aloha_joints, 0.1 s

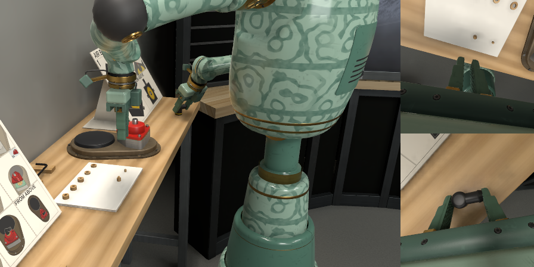R joints 28 28 -54 82 29 -71 -100, 508 -217 886, 54 -8 -84, -16 -99 0, 48. L joints 53 79 -84 127 88 -83 -76, 285 349 1010, -1 1 -100, 47 -89 -1, 12. Torso joints 503. Base. Camera -426 1113 1422, 50 -79 -37, -84 -55 4
[0.929, 1.371, -1.468, 2.211, 1.533, -1.457, -1.321, 0.11, 0.489, 0.492, -0.939, 1.440, 0.509, -1.235, -1.753, 0.44, 0.503, 0.000, 0.000, 0.000]

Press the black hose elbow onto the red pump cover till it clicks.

[0.929, 1.370, -1.468, 2.210, 1.533, -1.457, -1.322, 0.11, 0.489, 0.492, -0.939, 1.440, 0.509, -1.235, -1.753, 0.35, 0.503, 0.000, 0.000, 0.000]
